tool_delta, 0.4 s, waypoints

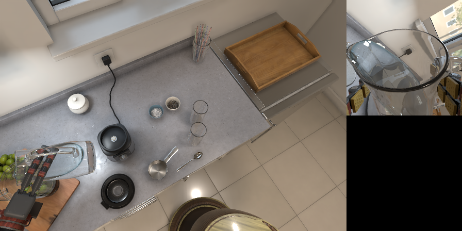R -366 688 144, 11 29 95, 47 -86 21, 105. Camera 964, 3 92 39, 100 -4 0

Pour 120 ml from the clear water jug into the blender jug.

R501503498499500497490
